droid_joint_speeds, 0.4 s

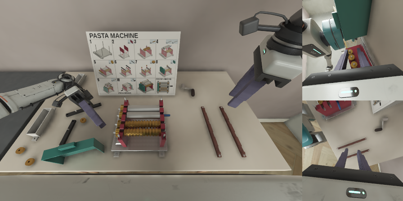R joints 126 63 -107 122 111 -95 -5, 360 -269 218, 0 -1 -100, 88 -48 0, 37. L joints 63 51 -85 71 -32 106 -31, 331 205 91, -68 -70 -23, 22 11 -97, 36. Torso joints 382. Base. Head 0 53. Camera 144 0 493, 60 0 -80, 0 -100 0

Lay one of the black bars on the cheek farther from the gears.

[0.00, 0.00, 0.00, 0.00, 0.00, 0.00, 0.00, 0.71, 0.40, 0.29, 0.06, 0.36, -0.76, -0.22, -0.05, 0.72, 0.000, 0.000, 0.000, 0.000, 0.00, 0.00]
